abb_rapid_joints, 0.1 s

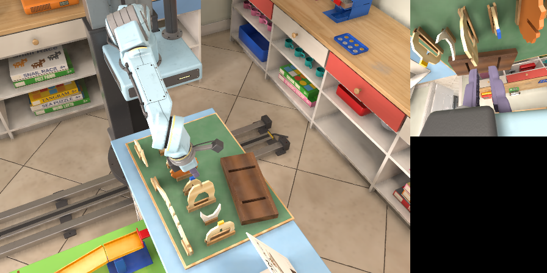R joints 20 57 19 60 -19 79 63, 717 -63 163, 2 33 -94, -100 9 2, 15. Torso joints 519. Camera 1331 -326 1021, -61 29 -73, 43 90 0
MoveAbsJ [19.5,56.8,19.4,59.8,-19.2,79.1,63.5], vmax, fine, tool0;
g_MoveTo 14.6;
Set_torso [519.3];

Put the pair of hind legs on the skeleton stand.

MoveAbsJ [18.1,61.0,20.1,53.5,-21.3,82.6,58.2], vmax, fine, tool0;
